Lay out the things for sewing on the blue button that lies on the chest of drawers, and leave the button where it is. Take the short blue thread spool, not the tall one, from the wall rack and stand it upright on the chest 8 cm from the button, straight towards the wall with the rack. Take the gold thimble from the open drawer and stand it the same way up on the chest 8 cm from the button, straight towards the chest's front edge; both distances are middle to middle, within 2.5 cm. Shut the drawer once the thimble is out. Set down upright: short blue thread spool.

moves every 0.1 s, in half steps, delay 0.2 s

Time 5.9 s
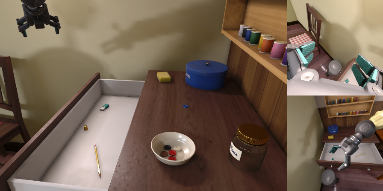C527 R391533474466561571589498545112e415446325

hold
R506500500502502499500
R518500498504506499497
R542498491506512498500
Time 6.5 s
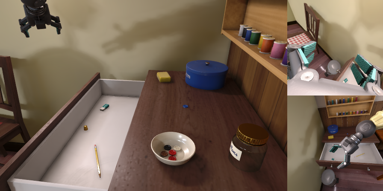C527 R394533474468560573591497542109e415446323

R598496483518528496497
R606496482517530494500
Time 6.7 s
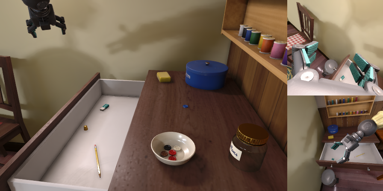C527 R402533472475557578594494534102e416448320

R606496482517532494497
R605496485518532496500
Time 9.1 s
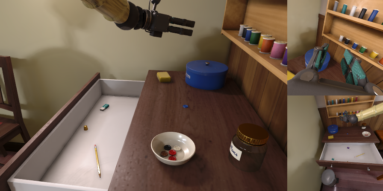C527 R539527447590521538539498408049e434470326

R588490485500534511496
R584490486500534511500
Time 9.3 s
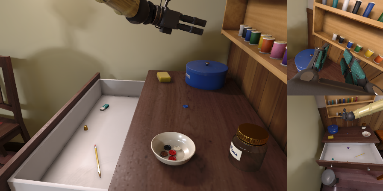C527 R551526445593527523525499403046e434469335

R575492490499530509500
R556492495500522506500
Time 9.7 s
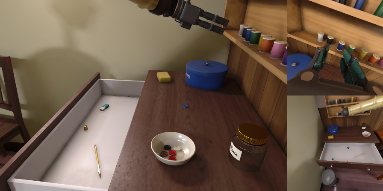C527 R568524441594534503503500400042e436475352

hold
hold
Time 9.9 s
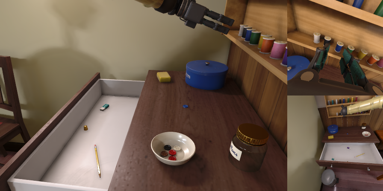C527 R573524440593536497497500400042e437478357

hold
hold
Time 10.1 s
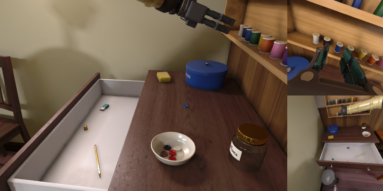C527 R573524440593536496496500400042e437479358

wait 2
R498498501
hold
R498498501
hold
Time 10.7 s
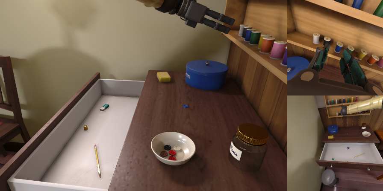C527 R573524440593536496496500400042e437479358

hold
R509500495
R521502488499500498497
R538506482
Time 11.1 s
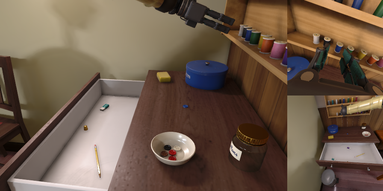C527 R573524440593536497496500400042e437478358

R552510479499498498500
R557510486
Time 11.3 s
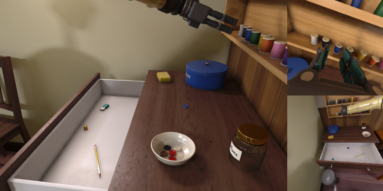C527 R576524439594535496496500400039e438480358

R553508493
R547506500
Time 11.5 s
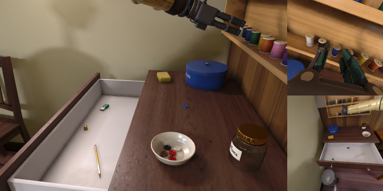C527 R583526436594535497497500400039e439484359

R539506503
R530504502
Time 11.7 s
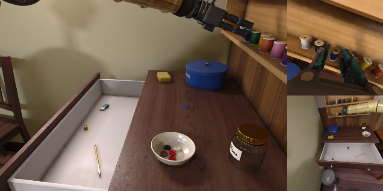C527 R589527436594535497497500400039e441489362

R523502500
R511500500
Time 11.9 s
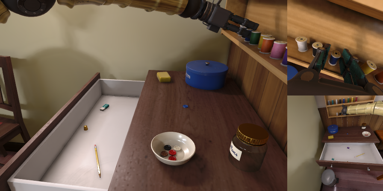C527 R593527436594535497497500400039e443495365

R503498501
R498496501
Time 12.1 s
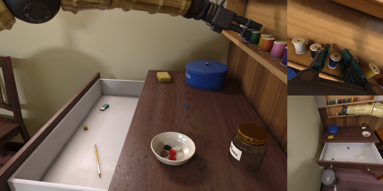C527 R595528435594535497497500400039e443498367

R498498501499500498484
hold
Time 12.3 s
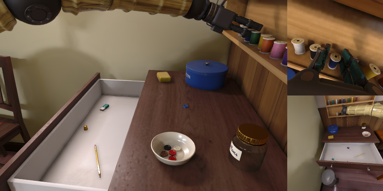C527 R596528436594535497497500400039e443499368

hold
hold
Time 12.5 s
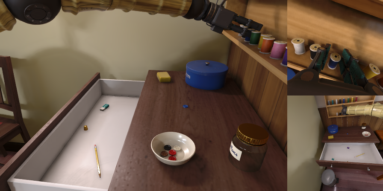C527 R595528436594534497497499400032e443499368

R496496501
R492488501500500500494
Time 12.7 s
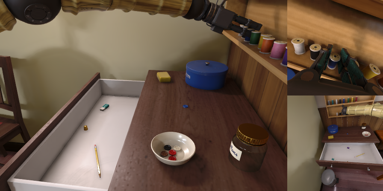C527 R596528436594534497497499400027e443499368

R485482501
R468482501
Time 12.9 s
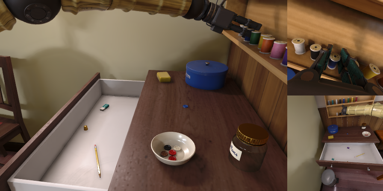C527 R595527436594534497497499400027e443499368

R451486501
R438490499
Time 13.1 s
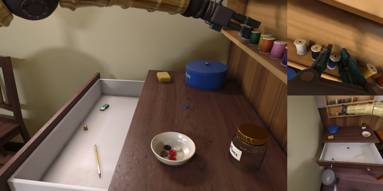C527 R593526436594534497497499400027e443496367

R434494501
R450496503
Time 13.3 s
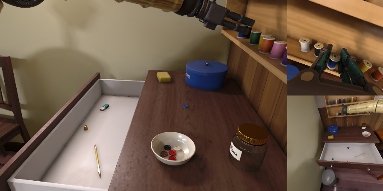C527 R587524436594534497497500400027e441490363

R468500501
R485502501
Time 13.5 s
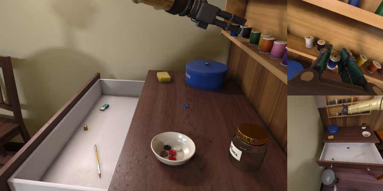C527 R580524436594533497497500400027e439483358

hold
hold
